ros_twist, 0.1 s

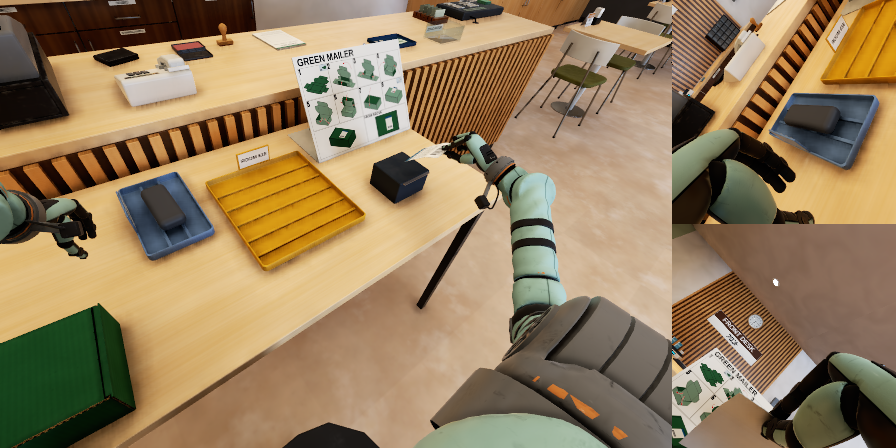R 447 -657 976, 86 -1 -51, 51 0 86, 0, tips 13 32 104, 15 40 105, 5 38 53. L 604 63 947, 0 0 -100, -94 34 0, 28, tips 13 -19 104, 17 -60 105, 3 -60 105. Base. Head -37 41. Camera 127 -53 1363, 51 -45 -73, -60 -80 8

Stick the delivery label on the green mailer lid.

right_twist: {linear: {x: -0.005, y: 0.003, z: 0.007}, angular: {x: 0.00, y: 0.00, z: 0.00}}
right_gripper: {position: 0.000}
right_thumb: {thumb_x: 0.000, thumb_y: 0.000, thumb_z: 0.000}
right_index: {index_x: 0.000, index_y: 0.000, index_z: 0.000}
right_middle: {middle_x: 0.000, middle_y: 0.000, middle_z: 0.000}
left_twist: {linear: {x: 0.000, y: 0.000, z: 0.000}, angular: {x: 0.00, y: 0.00, z: 0.00}}
left_gripper: {position: 0.029}
left_thumb: {thumb_x: 0.000, thumb_y: 0.000, thumb_z: 0.000}
left_index: {index_x: 0.000, index_y: 0.000, index_z: 0.000}
left_middle: {middle_x: 0.000, middle_y: 0.000, middle_z: 0.000}
cmd_vel: {linear: {x: 0.000, y: 0.000}, angular: {z: 0.00}}
head: {pan: 0.00, tilt: 0.00}
